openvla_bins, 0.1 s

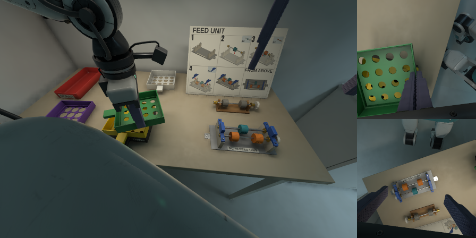R 202 -80 199, 0 64 77, -84 -41 34, 128. L -117 12 368, 0 65 76, 28 73 -62, 2. Camera 408, 0 -64 -77

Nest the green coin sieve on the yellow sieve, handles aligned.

128 128 128 128 128 128 255 126 124 132 127 107 104 0
